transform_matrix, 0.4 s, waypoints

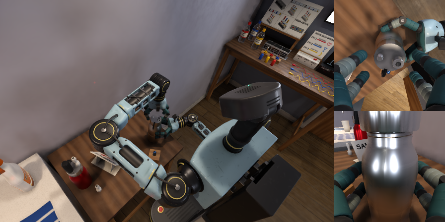R 415 23 93, 37 93 -8, 93 -37 1, 66, tips 19 -41 130, 19 42 131, -19 43 131, -19 -41 131. L 417 26 221, -1 0 -100, -57 -82 1, 64, tips 19 40 130, 19 -40 131, -19 -40 131, -19 41 131. Base. Camera 1 401 951, 43 -46 -77, -63 -77 11
right matrix: 0.025 0.930 0.367 0.415 0.077 -0.368 0.927 0.023 0.997 0.005 -0.081 0.093; gripper: 0.066; thumb: 0.019 -0.041 0.130; index: 0.019 0.042 0.131; middle: -0.019 0.043 0.131; ring: -0.019 -0.041 0.131
left matrix: 0.822 -0.570 -0.008 0.417 -0.570 -0.822 -0.004 0.026 -0.005 0.007 -1.000 0.221; gripper: 0.064; thumb: 0.019 0.040 0.130; index: 0.019 -0.040 0.131; middle: -0.019 -0.040 0.131; ring: -0.019 0.041 0.131
base: 0.000 0.000 0.000

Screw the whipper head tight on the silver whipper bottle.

right matrix: 0.029 0.930 0.366 0.415 0.077 -0.367 0.927 0.023 0.997 0.001 -0.082 0.091; gripper: 0.052; thumb: 0.019 -0.015 0.125; index: 0.020 0.003 0.121; middle: -0.018 0.003 0.121; ring: -0.018 -0.003 0.122
left matrix: 0.930 -0.367 -0.007 0.417 -0.367 -0.930 0.002 0.026 -0.007 0.000 -1.000 0.183; thumb: 0.019 0.041 0.130
